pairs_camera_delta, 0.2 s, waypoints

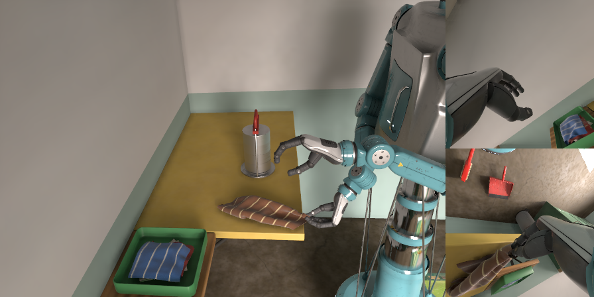R 295 234 1255, -91 21 35, 13 96 -23, 0, tips 13 41 125, 23 48 125, 4 49 126. L 161 41 950, -73 56 38, 67 67 32, 40, tips 15 -19 124, 21 -74 125, 4 -75 125. Base. Camera 865, -8 -87 -48

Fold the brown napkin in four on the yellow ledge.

R: position x=+0 y=-3 z=-2 rotation rx=-4.4 ry=+1.0 rz=+0.9 thumb thumb_x=+4 thumb_y=+19 thumb_z=-7 index index_x=-3 index_y=-10 index_z=-4 middle middle_x=+0 middle_y=-6 middle_z=-3 | L: position x=+0 y=+0 z=+0 grip=-1 thumb thumb_x=+0 thumb_y=+0 thumb_z=+0 index index_x=+0 index_y=+0 index_z=+0 middle middle_x=+0 middle_y=-1 middle_z=+0 | base forward=+0 left=+0 turn_left=+0.0
